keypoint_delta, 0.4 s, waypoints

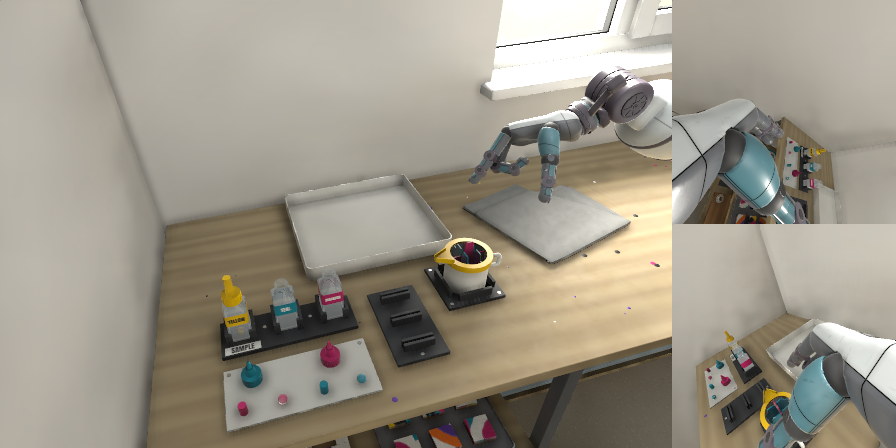R 301 449 712, -44 66 -61, -81 1 58, 75, tips 21 -7 153, 21 122 155, 9 54 93. L 214 315 64, -22 18 96, 86 -43 28, 119, tips 21 14 152, 30 -130 154, 6 -130 154. Base. Camera 670, -3 59 80, 100 6 0

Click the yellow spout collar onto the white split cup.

R502499500504498497496498503t500499500i500501500m500501499 L500500500 B500500500
